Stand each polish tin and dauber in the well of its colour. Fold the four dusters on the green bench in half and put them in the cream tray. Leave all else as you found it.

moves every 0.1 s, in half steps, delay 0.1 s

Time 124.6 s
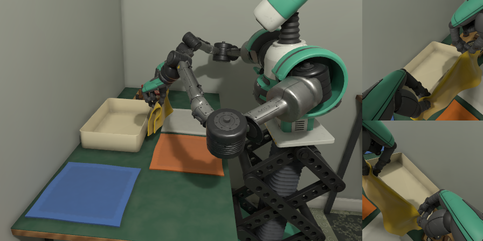C526 R488597527500600500400500491000t516543622i522559626m505557624r490543556l478542551e555572599 L482600486506599513592500460000t516466625i525452625m508450625r490457556l478458551e530577393

hold
hold
hold
hold
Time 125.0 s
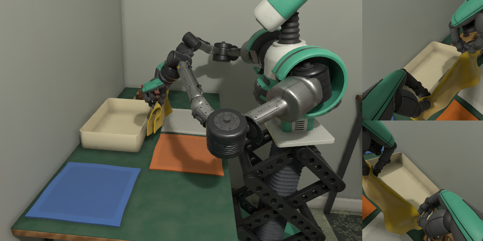C526 R488597527500600500400500491000t516543622i522559626m505557624r490543556l478542551e555572599 L482600486506599513592500460000t516466625i525452625m508450625r490457556l478458551e530577393

hold
hold
hold
hold
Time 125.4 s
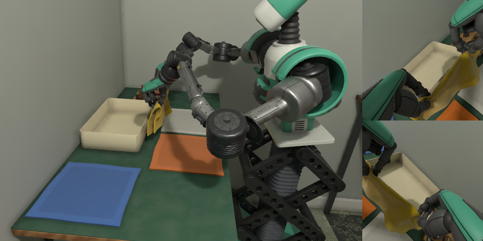C526 R488597527500600500400500491000t516543622i522559626m505557624r490543556l478542551e555572599 L482600486506599513592500460000t516466625i525452625m508450625r490457556l478458551e530577393

hold
hold
hold
hold
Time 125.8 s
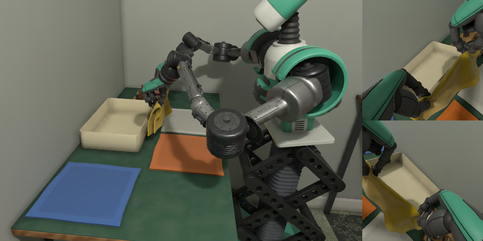C526 R488597527500600500400500491000t516543622i522559626m505557624r490543556l478542551e555572599 L482600486506599513592500460000t516466625i525452625m508450625r490457556l478458551e530577393

hold
hold
hold
hold
